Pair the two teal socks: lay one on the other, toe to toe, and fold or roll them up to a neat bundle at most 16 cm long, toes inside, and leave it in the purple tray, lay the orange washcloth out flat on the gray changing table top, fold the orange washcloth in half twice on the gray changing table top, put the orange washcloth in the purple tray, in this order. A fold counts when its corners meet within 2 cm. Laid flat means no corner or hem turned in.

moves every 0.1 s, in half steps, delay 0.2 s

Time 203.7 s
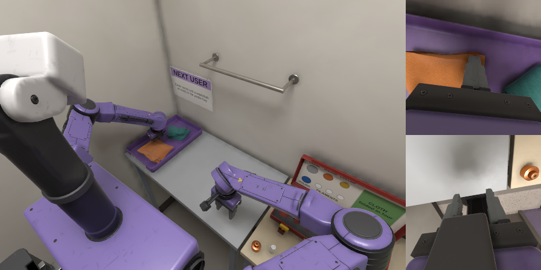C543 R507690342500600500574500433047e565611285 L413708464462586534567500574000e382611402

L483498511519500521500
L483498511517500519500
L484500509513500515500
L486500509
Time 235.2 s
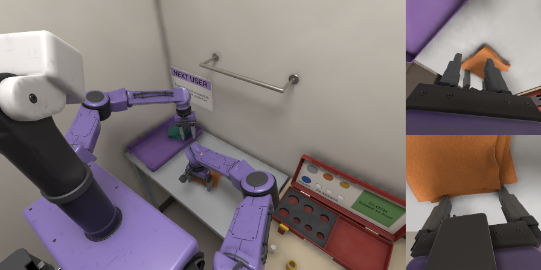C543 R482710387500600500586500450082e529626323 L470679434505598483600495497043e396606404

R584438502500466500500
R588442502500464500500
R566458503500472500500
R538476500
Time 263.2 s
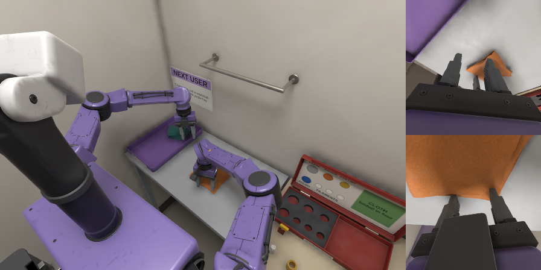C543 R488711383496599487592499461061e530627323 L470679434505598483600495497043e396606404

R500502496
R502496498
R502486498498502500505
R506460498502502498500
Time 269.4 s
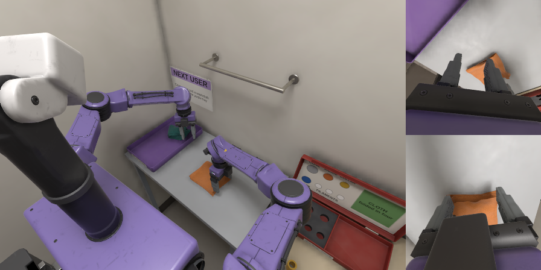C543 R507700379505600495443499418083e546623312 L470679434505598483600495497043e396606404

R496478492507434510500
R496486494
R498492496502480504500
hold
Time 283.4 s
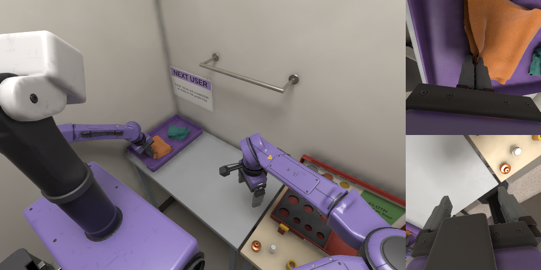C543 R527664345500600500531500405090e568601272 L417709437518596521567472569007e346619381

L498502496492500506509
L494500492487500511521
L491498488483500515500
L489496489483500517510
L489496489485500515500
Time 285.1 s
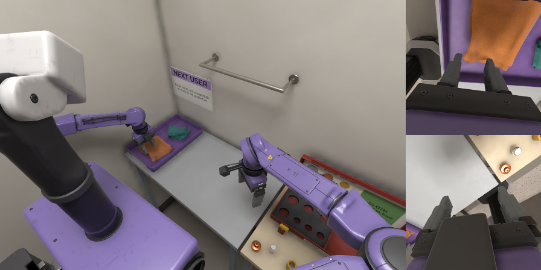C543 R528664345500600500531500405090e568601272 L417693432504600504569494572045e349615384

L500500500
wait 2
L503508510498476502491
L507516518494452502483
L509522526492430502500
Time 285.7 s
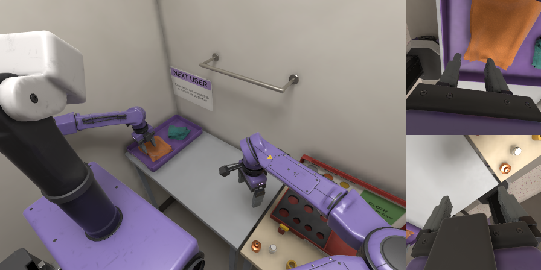C543 R527664345500600500531500405090e568601272 L418694433503600504565495576028e349615385

L512526529492422502492
L510526532494420502500e546484534
L510528530494420502494e546488532
L509534528494426502500
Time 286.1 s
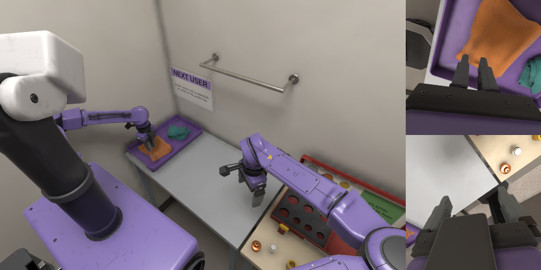C543 R528664345500600500531500405090e568601272 L419697437501600500535499594020e356610390

L509544524494436502500
L507554518496456502500
L505560510
L502552504500490500500
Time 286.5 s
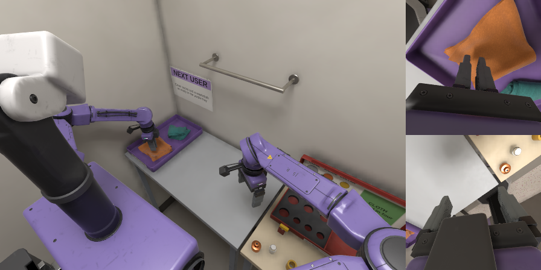C543 R527664345500600500531500405090e568601272 L421705441500600497497503600014e363609395

L500540498
L500522492502498498500
L501510486504500498513
L499506480
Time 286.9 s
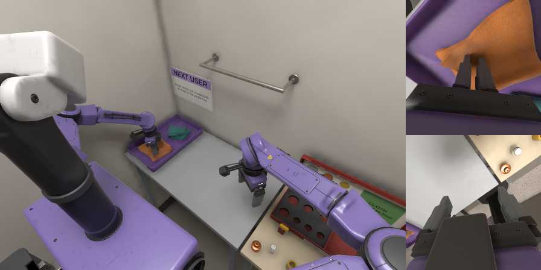C543 R527664345500600500531500405090e568601272 L421710441500600497494503600014e367610397

L499506480502500500514
L499506480
L499506478500500502514
L499506476
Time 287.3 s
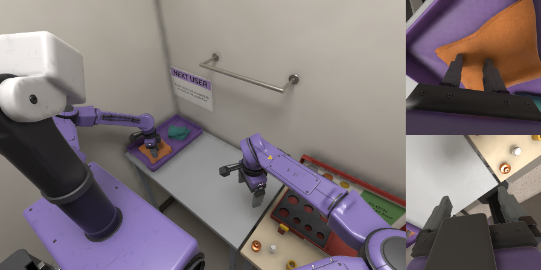C543 R527664345500600500531500405090e568601272 L421710438501600499494501600051e365610396

L499506478500502502514
L499508484
L499506490
L498500494500500500500
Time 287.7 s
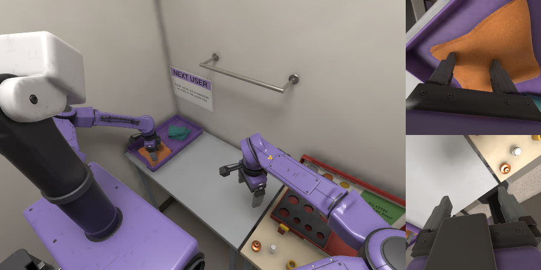C543 R528664345500600500531500405090e568601272 L421710435500600499494501600065e363610395

L498488496
L498462498500504500500
L498436498502512500500e465500478
L498420498504534498500
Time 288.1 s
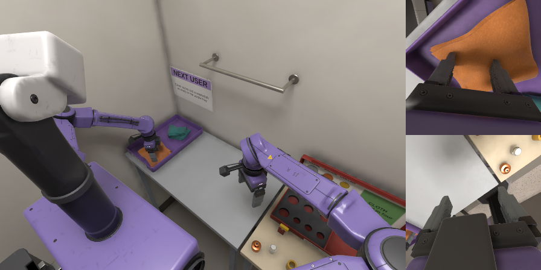C543 R527665345500600500531500405090e568601272 L421709435500600499495501600066e362610394

L496418496506558498500
L494426496508578498500
L494434496508582498500
L496454496506564498500
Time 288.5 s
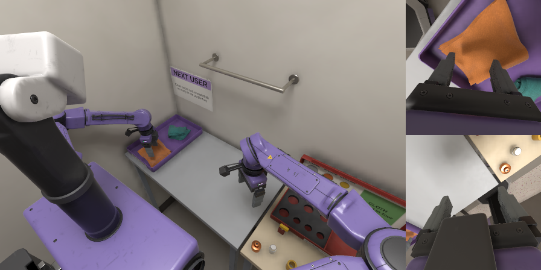C543 R527664345500600500531500405090e568601272 L420697434502600502519498598066e355611389

hold
hold
L500498500
hold
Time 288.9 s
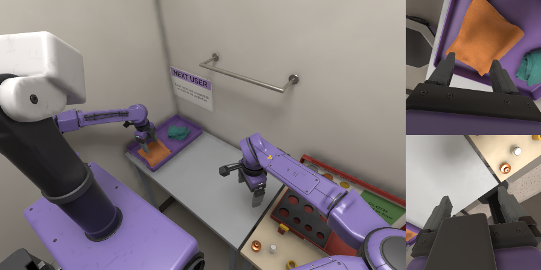C543 R527664345500600500531500405090e568601272 L420691434503600504545495589066e351613386

hold
L509474480498500500508
L518448461498500502516
L527426445496500504500
L531416438496500504508
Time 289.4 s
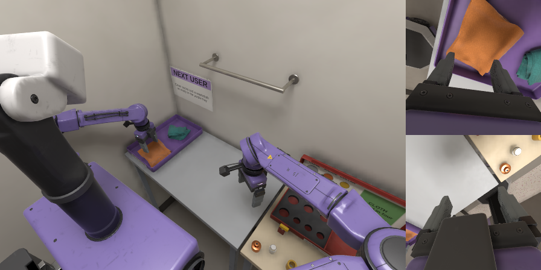C543 R527664345500600500531500405090e568601272 L420689433503600503545496589082e350613386

L531416434494500504500
L529420438494500504500
L520440455
L513466473
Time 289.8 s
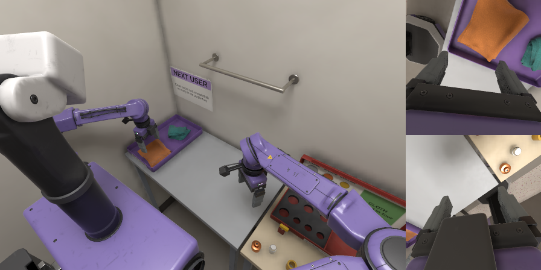C543 R528664345500600500531500405090e568601272 L425677423502600501545498589090e350612385

hold
hold
hold
hold
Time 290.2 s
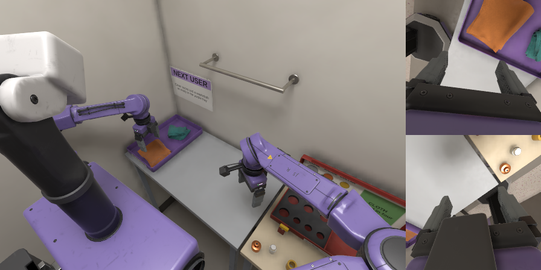C543 R527664345500600500531500405090e568601272 L427671419500600500545500589090e350610385

L494522504500486500482
L486544507500474500465
L481564511500462500500
L479572513500458500482
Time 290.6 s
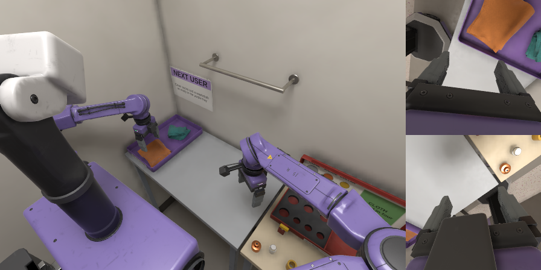C543 R528664345500600500531500405090e568601272 L426675419500600500538500592055e350611385

L479574513500456500500
L481576511500456500482
L481576511500454500500
L481580513500456500495
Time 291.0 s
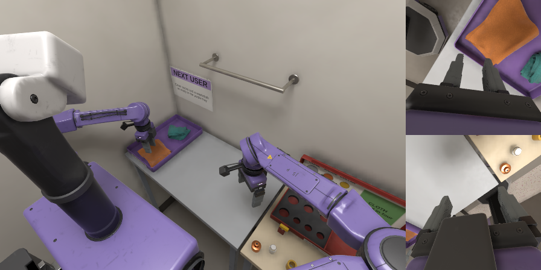C543 R527664345500600500531500405090e568601272 L423686421500600500516500599020e350613385

L483582511500464500500
L486586509500474500500
L492584504
L496582502e523500521
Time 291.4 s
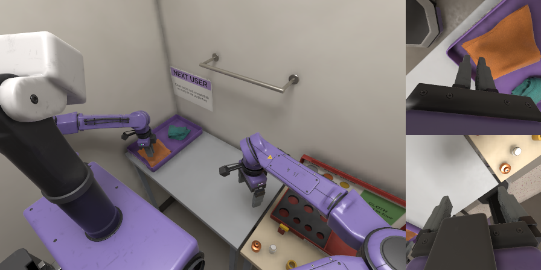C543 R527664345500600500531500405090e568601272 L420699423500600499496501600014e351613386

L500568500
L500554498
L502532500
L500516500
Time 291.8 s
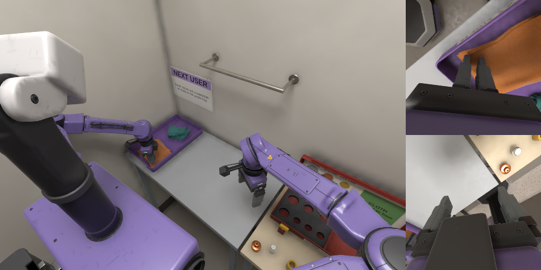C543 R527664345500600500531500405090e568601272 L420710423500600499495501600014e355613390

hold
hold
hold
L500496500
L500482500
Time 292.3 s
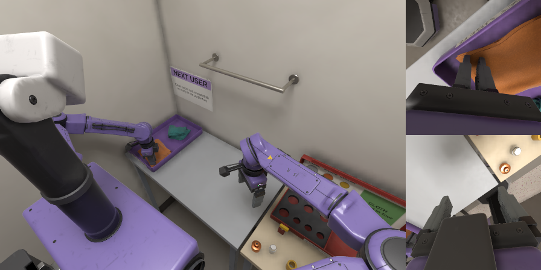C543 R527664345500600500531500405090e568601272 L420710423500600500495500600014e356613390

L500452500
L500422498500500500510
L504398496500508500500
L508388492500518500539
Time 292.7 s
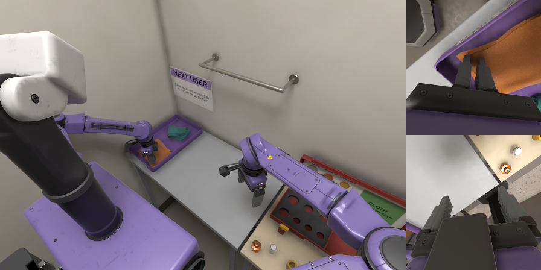C543 R528664345500600500531500405090e568601272 L420703423500600500495500600025e353613388

L517382487500540500500
L527376485500560500536
L535374478500574500500
L537378478500578502500
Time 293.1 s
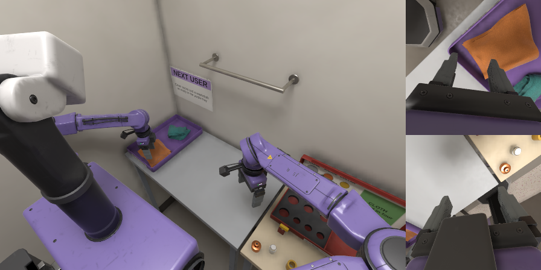C543 R527664345500600500531500405090e568601272 L423685421501600500516500599090e349614384

L527410481500558502500
hold
hold
L500494500498506500500
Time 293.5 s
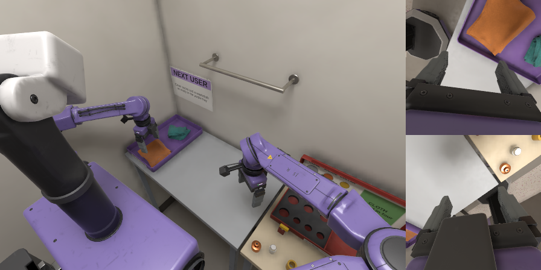C543 R528664345500600500531500405090e568601272 L427671419500600500544500590090e350610385

hold
hold
hold
hold
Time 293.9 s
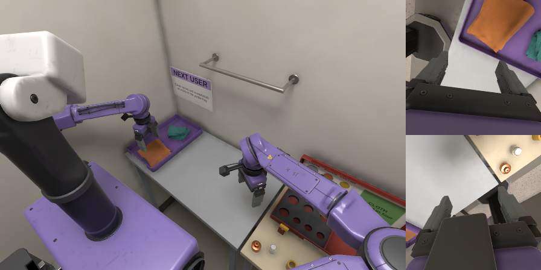C543 R527664345500600500531500405090e568601272 L427671419500600500545500589090e350610385

hold
hold
hold
hold
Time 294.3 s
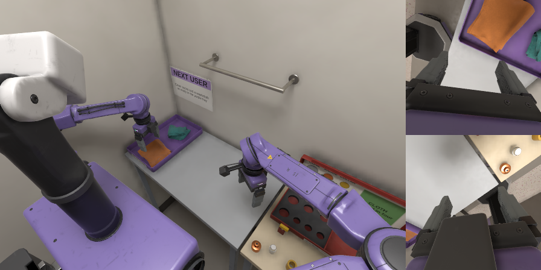C543 R527664345500600500531500405090e568601272 L427671419500600500545500589090e350610385

hold
hold
hold
hold
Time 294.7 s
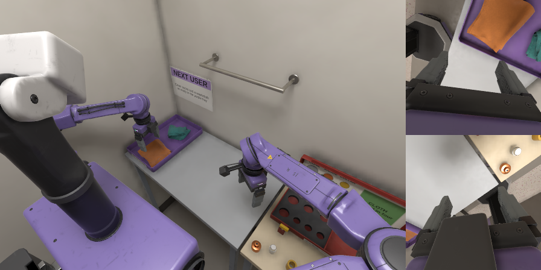C543 R527664345500600500531500405090e568601272 L427671419500600500545500589090e350610385

done
